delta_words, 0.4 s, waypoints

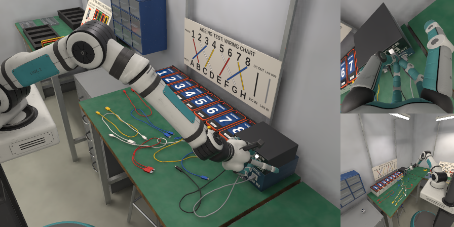R 262 721 765, 65 63 41, -54 77 -33, 5, tips 0 -9 143, 89 -29 145, 7 9 144, -8 9 144, -88 -29 145. Base. Camera 861, -1 57 82, 100 1 0

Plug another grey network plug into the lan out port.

R right 2 tipaway 1 tipright 2 close 4t500501500i501499500m498498499r502498499l500500500 B500500500
